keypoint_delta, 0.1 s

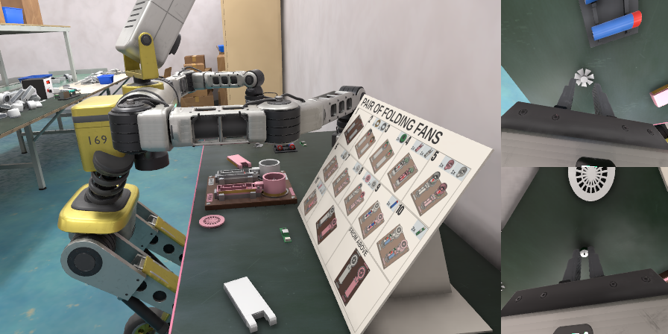R 249 382 990, 0 100 0, -44 0 -90, 14. L 3 366 1388, 0 100 0, -44 0 -90, 32. Base. Camera 1155, -2 33 94, 100 5 0

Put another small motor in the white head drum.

R488475502497500495502500505 L500500500 B500500500
